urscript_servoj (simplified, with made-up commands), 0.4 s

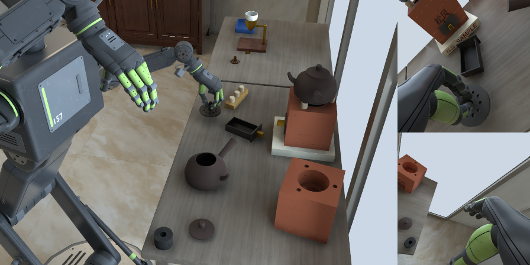R joints 140 34 -86 113 -75 96 -99, 351 -78 504, 0 0 -100, 100 0 0, 96, tips 15 -12 123, 21 106 124, 4 106 125, -13 107 122, -28 104 102. L joints -31 29 55 113 58 -74 -21, 250 540 66, 0 0 -100, -99 -15 0, 4, tips 16 -37 124, 23 -54 124, 6 -58 125, -10 -41 58, -22 -41 52. Torso joints 461. Base. Camera 810 -683 984, -35 71 -62, 90 44 0
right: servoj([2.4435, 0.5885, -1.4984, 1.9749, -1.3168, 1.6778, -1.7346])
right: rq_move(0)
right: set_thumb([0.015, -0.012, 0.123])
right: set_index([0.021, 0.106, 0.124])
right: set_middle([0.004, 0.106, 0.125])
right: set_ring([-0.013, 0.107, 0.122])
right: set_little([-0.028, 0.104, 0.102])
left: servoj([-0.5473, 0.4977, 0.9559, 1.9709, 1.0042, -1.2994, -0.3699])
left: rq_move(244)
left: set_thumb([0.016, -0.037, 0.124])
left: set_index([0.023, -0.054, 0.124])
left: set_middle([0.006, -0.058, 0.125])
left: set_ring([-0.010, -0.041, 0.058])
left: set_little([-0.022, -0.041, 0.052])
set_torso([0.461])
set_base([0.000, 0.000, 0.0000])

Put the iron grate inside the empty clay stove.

left: servoj([-0.3845, 0.6285, 0.7560, 2.0501, 0.9043, -1.3858, -0.1330])
left: rq_move(255)
left: set_thumb([0.016, -0.055, 0.116])
left: set_index([0.022, -0.048, 0.122])
left: set_middle([0.005, -0.045, 0.119])
left: set_ring([-0.011, -0.044, 0.055])
left: set_little([-0.021, -0.041, 0.052])
set_base([0.000, 0.000, -0.0003])
